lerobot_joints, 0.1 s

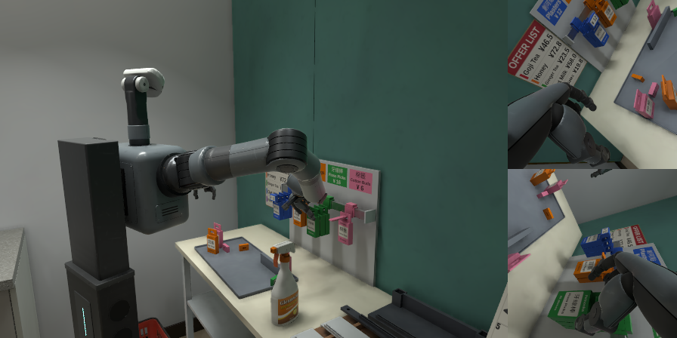R joints 83 102 -109 115 -51 6 98, 558 -285 253, 55 -19 -81, 44 89 9, 42, tips 16 5 124, 27 86 125, 6 43 71, -13 40 63. L joints 32 92 -42 126 76 -41 0, 542 278 232, 12 12 -98, -70 71 0, 43, tips 16 -6 124, 27 -87 125, 6 -44 75, -13 -40 66. Torso joints 683. Base. Camera -526 -975 667, 74 65 -18, 66 -75 -2
{"right_j1.pos": 83.4, "right_j2.pos": 102.2, "right_j3.pos": -109.2, "right_j4.pos": 114.6, "right_j5.pos": -51.2, "right_j6.pos": 6.1, "right_j7.pos": 98.3, "right_grip.pos": 44, "right_thumb_x.pos": 16.3, "right_thumb_y.pos": 5.4, "right_thumb_z.pos": 123.6, "right_index_x.pos": 27.1, "right_index_y.pos": 85.6, "right_index_z.pos": 125.0, "right_middle_x.pos": 5.6, "right_middle_y.pos": 43.1, "right_middle_z.pos": 70.9, "right_ring_x.pos": -13.2, "right_ring_y.pos": 39.9, "right_ring_z.pos": 63.0, "left_j1.pos": 32.2, "left_j2.pos": 92.2, "left_j3.pos": -42.5, "left_j4.pos": 125.5, "left_j5.pos": 76.0, "left_j6.pos": -40.7, "left_j7.pos": 0.5, "left_grip.pos": 45, "left_thumb_x.pos": 16.5, "left_thumb_y.pos": -5.6, "left_thumb_z.pos": 123.6, "left_index_x.pos": 27.2, "left_index_y.pos": -86.8, "left_index_z.pos": 125.4, "left_middle_x.pos": 5.6, "left_middle_y.pos": -44.1, "left_middle_z.pos": 74.9, "left_ring_x.pos": -13.1, "left_ring_y.pos": -40.4, "left_ring_z.pos": 66.4, "t1.pos": 682.9, "forward.pos": 0.0, "left.pos": 0.0, "turn_left.pos": 0.0}

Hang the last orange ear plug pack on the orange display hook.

{"right_j1.pos": 78.9, "right_j2.pos": 103.9, "right_j3.pos": -105.9, "right_j4.pos": 119.3, "right_j5.pos": -48.7, "right_j6.pos": 4.1, "right_j7.pos": 91.8, "right_grip.pos": 45, "right_thumb_x.pos": 16.4, "right_thumb_y.pos": 5.2, "right_thumb_z.pos": 123.6, "right_index_x.pos": 27.4, "right_index_y.pos": 85.9, "right_index_z.pos": 125.0, "right_middle_x.pos": 5.6, "right_middle_y.pos": 43.6, "right_middle_z.pos": 74.6, "right_ring_x.pos": -13.2, "right_ring_y.pos": 40.4, "right_ring_z.pos": 66.2, "left_j1.pos": 32.3, "left_j2.pos": 92.0, "left_j3.pos": -42.5, "left_j4.pos": 125.4, "left_j5.pos": 76.0, "left_j6.pos": -40.9, "left_j7.pos": 0.5, "left_grip.pos": 46, "left_thumb_x.pos": 16.5, "left_thumb_y.pos": -5.7, "left_thumb_z.pos": 123.7, "left_index_x.pos": 27.4, "left_index_y.pos": -87.2, "left_index_z.pos": 125.3, "left_middle_x.pos": 5.6, "left_middle_y.pos": -44.1, "left_middle_z.pos": 75.0, "left_ring_x.pos": -13.3, "left_ring_y.pos": -40.4, "left_ring_z.pos": 66.1, "t1.pos": 682.8, "forward.pos": -0.1, "left.pos": 0.0, "turn_left.pos": 0.0}
